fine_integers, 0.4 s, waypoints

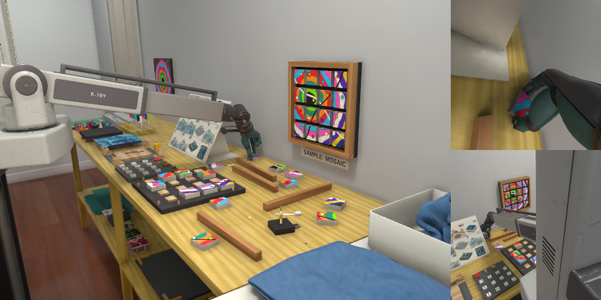R 831 313 819, 20 -8 -98, 39 92 0, 51, tips 15 10 122, 24 73 124, 7 78 123, -9 32 79, -18 32 70. Base. Camera 367 -1246 1289, 21 94 -26, 97 -23 -4
83148,31260,81850,5885,28620,-616,5069,1513,988,12244,2403,7335,12353,670,7780,12335,-873,3167,7854,-1833,3224,7033,0,0,0

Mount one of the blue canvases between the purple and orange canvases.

83151,31260,81839,5885,28621,-616,3094,1694,3851,11638,2201,5906,12048,550,6391,11903,-865,3009,7286,-1591,3090,6473,8,-10,1
